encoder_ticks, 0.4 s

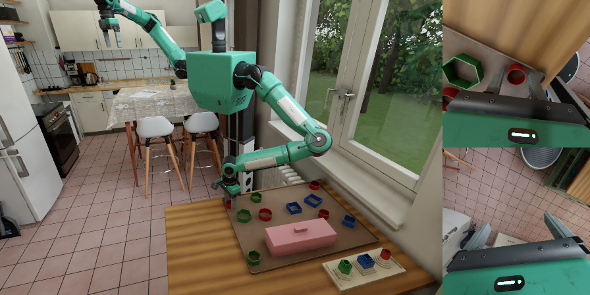R joints 5 128 23 103 -45 104 -154, 397 -421 708, 0 0 -100, 0 100 0, 110. L joints 12 59 -57 119 -139 74 37, 338 302 26, 0 0 -100, -31 -95 0, 48. Torso joints 854. Base. Camera 996 850 757, -66 -60 -45, -66 75 -2
2104,3501,2314,3225,1534,3230,291,110,2184,2720,1399,3400,469,2889,2471,48,854,0,0,2048

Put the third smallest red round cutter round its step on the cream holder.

2104,3501,2314,3225,1534,3230,291,110,2185,2721,1400,3402,471,2891,2471,29,854,0,0,2048
